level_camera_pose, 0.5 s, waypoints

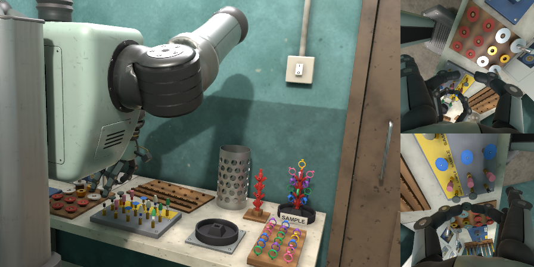R -221 404 1066, -19 98 4, -50 -6 -87, 14, tips 0 -17 129, 23 78 145, 0 14 130, -23 79 145. L -340 354 1093, 0 100 -10, -5 10 99, 23, tips 0 21 129, 23 -99 132, 0 -20 130, -23 -102 130. Base. Camera 500, 1 22 98, 100 -5 0
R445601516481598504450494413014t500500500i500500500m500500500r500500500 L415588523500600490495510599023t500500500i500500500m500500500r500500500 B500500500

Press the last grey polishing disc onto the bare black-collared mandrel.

R436602507476597492516496401000t500505497m500492496 Li500496497m500499500r500499499
